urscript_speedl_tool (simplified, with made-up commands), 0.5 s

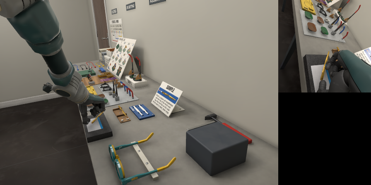R -210 349 662, 1 100 4, 30 -4 95, 16, tips 17 25 106, 17 69 108, 7 43 74, -10 40 63, -22 40 59. Base. Camera 382, -3 35 94, 100 7 0

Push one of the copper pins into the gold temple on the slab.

speedl(in_tool([0.000, 0.002, -0.025, 0.00, 0.00, 0.00]), a=5)
rq_move(212)
set_thumb([0.000, 0.000, 0.000])
set_index([0.000, 0.000, 0.000])
set_middle([0.000, 0.000, 0.000])
set_ring([0.000, 0.000, 0.003])
set_little([0.000, 0.000, 0.000])
set_base([0.000, 0.000, 0.000])
